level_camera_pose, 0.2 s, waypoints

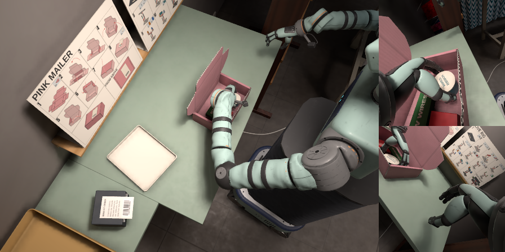R 374 1030 828, -17 98 3, -97 -18 19, 49, tips 13 8 104, 18 70 106, 3 70 105. L 205 1142 628, 34 94 -1, -2 0 -100, 60, tips 13 -3 105, 18 -75 106, 3 -75 105. Base. Camera 1178, 1 92 40, 100 -1 0
R594757457483598503403482519049t500500500i500500500m500500500 L551785407534594499498500400060t500500500i500500500m500500500 B500500500

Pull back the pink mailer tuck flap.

R594757457483598504403482519050m500499501 L548771402534594499498500400057t500497500i500501500m500501500
